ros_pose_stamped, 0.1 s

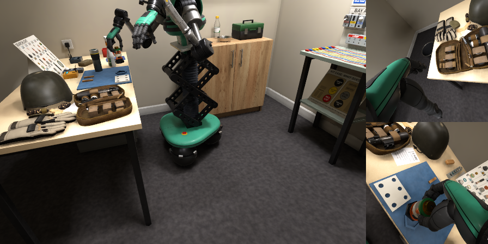R 463 -5 927, -11 -4 -99, 92 37 -12, 32, tips 15 21 124, 24 69 125, 6 68 125, -10 43 56, -22 42 51. L 345 479 1031, 0 1 -100, -85 -53 -1, 96, tips 15 12 123, 21 -106 124, 4 -106 125, -12 -107 122, -28 -104 102. Base. Camera 492 1501 1207, -25 -83 -51, -95 31 -5
right_pose: {position: {x: 0.4632, y: -0.0053, z: 0.9269}, orientation: {x: -0.560, y: -0.826, z: 0.048, w: 0.037}}
right_gripper: {position: 0.0323}
right_thumb: {thumb_x: 0.0151, thumb_y: 0.0213, thumb_z: 0.1240}
right_index: {index_x: 0.0236, index_y: 0.0694, index_z: 0.1250}
right_middle: {middle_x: 0.0056, middle_y: 0.0677, middle_z: 0.1246}
right_ring: {ring_x: -0.0103, ring_y: 0.0432, ring_z: 0.0561}
right_little: {little_x: -0.0220, little_y: 0.0418, little_z: 0.0505}
left_pose: {position: {x: 0.3451, y: 0.4787, z: 1.0309}, orientation: {x: -0.875, y: 0.484, z: 0.003, w: 0.006}}
left_gripper: {position: 0.0960}
left_thumb: {thumb_x: 0.0151, thumb_y: 0.0120, thumb_z: 0.1231}
left_index: {index_x: 0.0211, index_y: -0.1057, index_z: 0.1242}
left_middle: {middle_x: 0.0040, middle_y: -0.1062, middle_z: 0.1253}
left_ring: {ring_x: -0.0125, ring_y: -0.1069, ring_z: 0.1215}
left_little: {little_x: -0.0281, little_y: -0.1044, little_z: 0.1022}
base: {forward: 0.0000, left: 0.0000, turn_left: 0.000}

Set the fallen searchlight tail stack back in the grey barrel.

right_pose: {position: {x: 0.4634, y: -0.0056, z: 0.9278}, orientation: {x: -0.560, y: -0.826, z: 0.048, w: 0.037}}
right_gripper: {position: 0.0171}
right_thumb: {thumb_x: 0.0160, thumb_y: 0.0364, thumb_z: 0.1208}
right_index: {index_x: 0.0217, index_y: 0.0601, index_z: 0.1229}
right_middle: {middle_x: 0.0052, middle_y: 0.0601, middle_z: 0.1221}
right_ring: {ring_x: -0.0106, ring_y: 0.0427, ring_z: 0.0559}
right_little: {little_x: -0.0213, little_y: 0.0409, little_z: 0.0510}
left_pose: {position: {x: 0.3454, y: 0.4784, z: 1.0309}, orientation: {x: -0.875, y: 0.484, z: 0.003, w: 0.006}}
base: {forward: 0.0038, left: -0.0059, turn_left: -0.017}
